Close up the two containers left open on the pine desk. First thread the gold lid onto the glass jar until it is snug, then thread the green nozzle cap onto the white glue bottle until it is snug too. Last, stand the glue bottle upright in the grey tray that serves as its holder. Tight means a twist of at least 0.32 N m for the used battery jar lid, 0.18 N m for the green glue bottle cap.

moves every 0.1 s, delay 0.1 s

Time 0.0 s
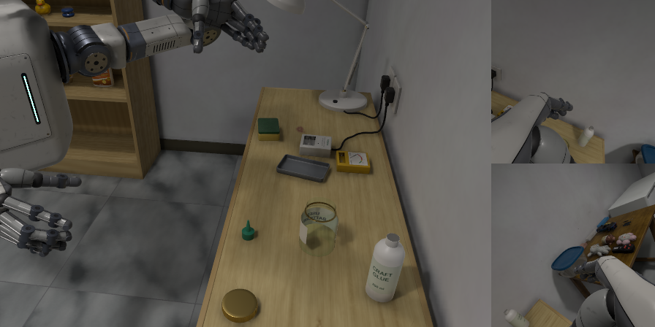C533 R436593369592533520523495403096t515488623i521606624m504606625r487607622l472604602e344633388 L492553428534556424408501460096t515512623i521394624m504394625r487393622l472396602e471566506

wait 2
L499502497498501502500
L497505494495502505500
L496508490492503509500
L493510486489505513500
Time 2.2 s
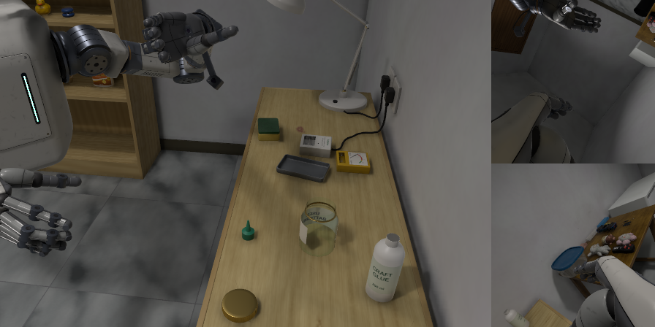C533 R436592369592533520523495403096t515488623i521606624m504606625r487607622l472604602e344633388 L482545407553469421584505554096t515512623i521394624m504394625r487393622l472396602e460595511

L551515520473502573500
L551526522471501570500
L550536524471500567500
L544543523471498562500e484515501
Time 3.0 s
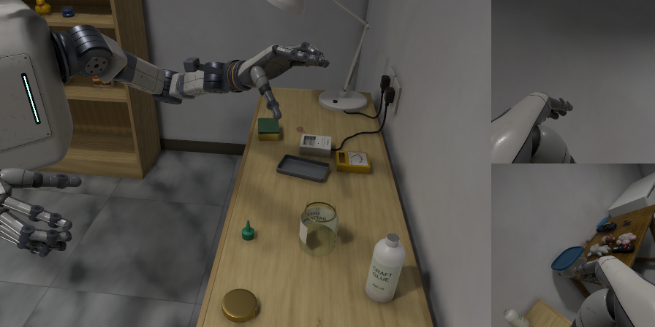C533 R436593369592533520523495403096t515488623i521606624m504606625r487607622l472604602e344633388 L521574426551526418439578487096t515512623i521394624m504394625r487393622l472396602e447609512

L511551515481492538500e490507500
L506545513485492531500e491506500
L502536510488493525500e493504500
L500528507491495519500e495503500
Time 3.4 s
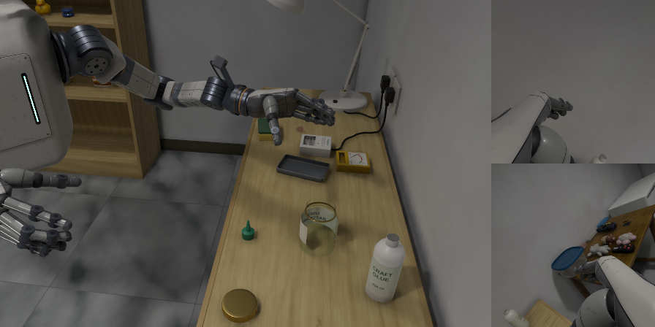C533 R436593369592533520523495403096t515488623i521606624m504606625r487607622l472604602e344633388 L527597432545528415411524461096t515512623i521394624m504394625r487393622l472396602e442613512

L499520505494496513500e497502500
L499512503497497508500
hold
hold
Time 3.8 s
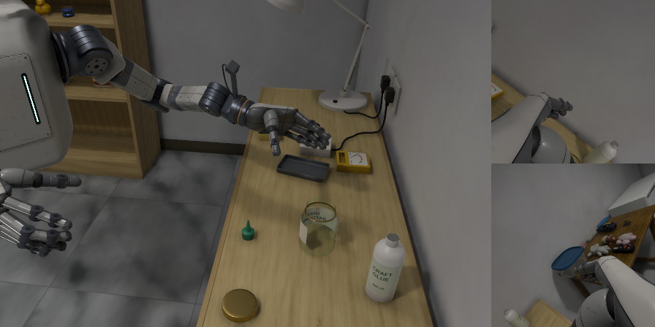C533 R436593369592533520523495403096t515488623i521606624m504606625r487607622l472604602e344633388 L526606435544529415411500454096t515512623i521394624m504394625r487393622l472396602e440614512

hold
hold
R505501501497498502500m500499500
R511501501494496504500t500501500m500499500r500499500l500499501
R516501501491495505500t500505502i500497501m500499500
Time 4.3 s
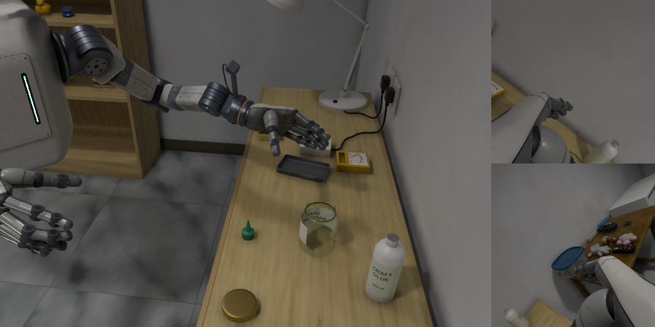C533 R437593369591536520525492403096t515488623i521606624m504606625r487607622l472604602e346632386 L526606435544529415411500454096t515512623i521394624m504394625r487393622l472396602e440614512

R519502503489493506500t500502501i500498501m500498500r500498500
R522502503488492507500
R524502503487492508500t500501500m501500500r500498500l500499501
R525502504487491508500i500499500m500498500
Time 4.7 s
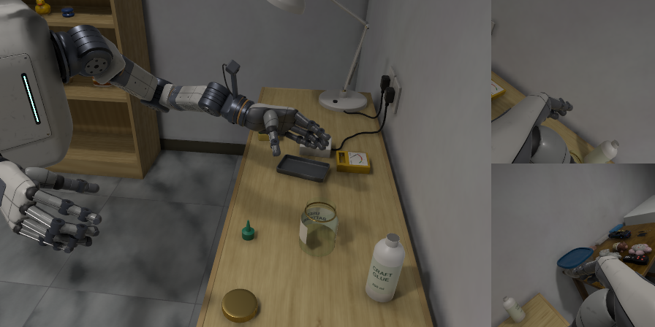C533 R446594370585548523536479409096t515491624i521603625m504604625r488604622l472603603e352628378 L526606435544529415411500454096t515512623i521394624m504394625r487393622l472396602e440614512

R524503504487491508500t500502500m500499500r500498500l500498501
R525503504486492508500t500506501i500499500m500498500
R525502504486492508500t500501500m500497500r500498500e517480480
R525502504487491508500t500503501i500504499m500499500l500501500e516477478
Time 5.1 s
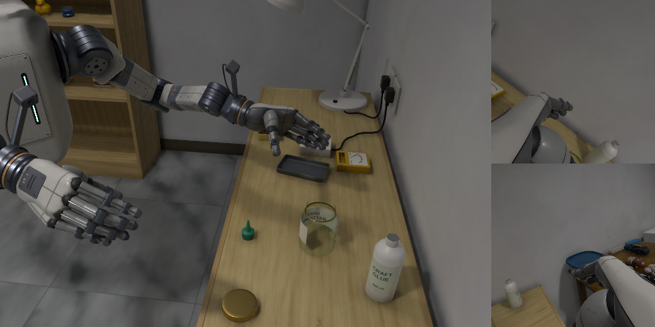C533 R455596372576561522549468419091t515494624i521598627m504603625r488602622l472600605e358623373 L526606434544529415411500454096t515512623i521394624m504394625r487393622l472396602e440614512

R524503504487491508500t500507501i500502499m500498500r500498500l500501500e516475480
R525502505486492508500t500501500i500505498m500499500e517473481
R525502505486492508500t500504500i500502499m500498500e518471483
R524503504487492508500t500495499i500500499r500499500e519474489 L500501500
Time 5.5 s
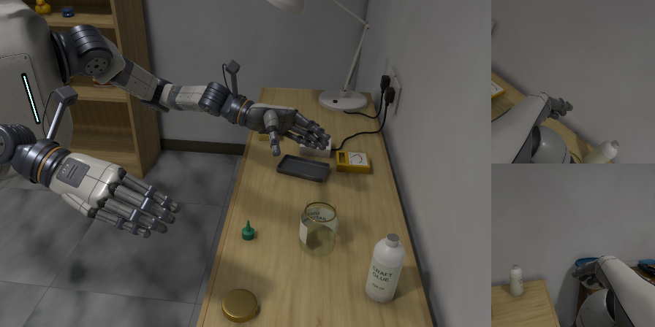C533 R466598374565574517563460434085t515499625i521599626m504601625r488600622l472599605e366612364 L526606435544529415411500454096t515512623i521394624m504394625r487393622l472396602e440614512

R524503504487491508500t500497499i500499500l500501500
R525503505487491507500t500496499i500498500
R525503505487492508500
R525503506487492508500t500499500
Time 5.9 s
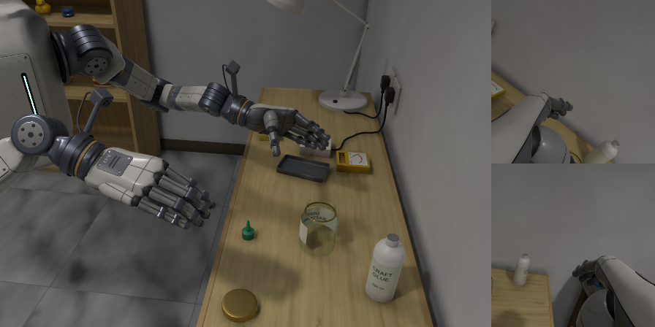C533 R476600375554584509576456452089t515496624i521600625m504599625r488600622l472599605e375601361 L526606434544529415411500454096t515512623i521394624m504394625r487393622l472396602e440614512

R524503505487492507500
R522503505488492507500
R519503505489493506500e517477504
R515502504491495504500e512479502
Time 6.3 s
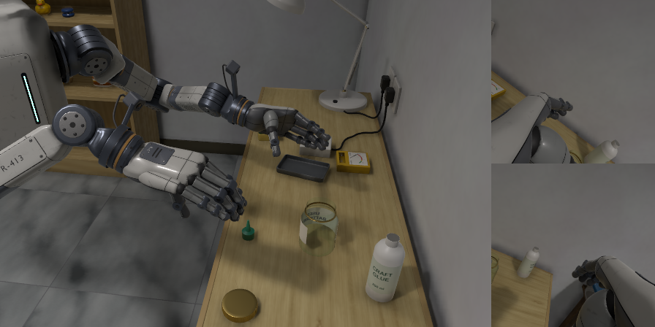C533 R486601377542591498586459471089t515495624i521598625m504599625r488600622l472599605e385592363 L526606434544529415411500454096t515512623i521394624m504394625r487393622l472396602e440614512

R510501501494496503500e509485502
R505501501e504493501
hold
hold
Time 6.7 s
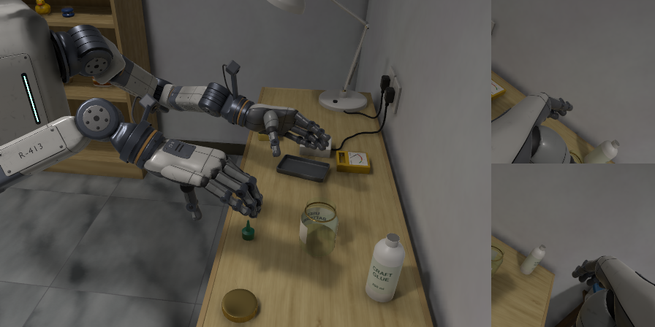C533 R491602377538592492590461480089t515495624i521598625m504599625r488600622l472599605e389585364 L526606435544529415411500454096t515512623i521394624m504394625r487393622l472396602e440614512

hold
hold
R500503500e500503500 L500504500e501504500
R500510500e500510500 L500510500e501510500
R500517500e500517500 L500517500e500517500
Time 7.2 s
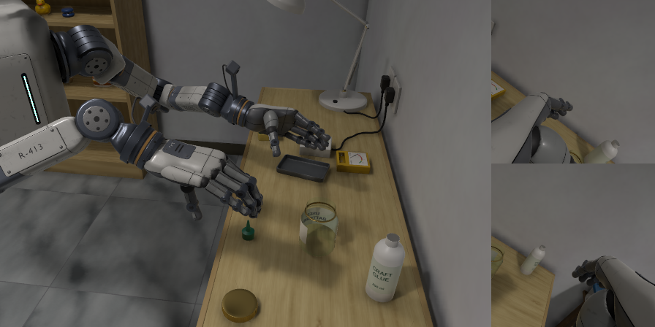C533 R491603378538592492590461479089t515495624i521598625m504599625r488600622l472599605e389586364 L526607434544529415411500454096t515512623i521394624m504394625r487393622l472396602e440614512

R500523500e500521501 L500522500e499521499
R500526500e500524501 L500526500e497523499
R500523500e500522501 L501524500e498522499
R500520500e500520500 L500521500e500520500
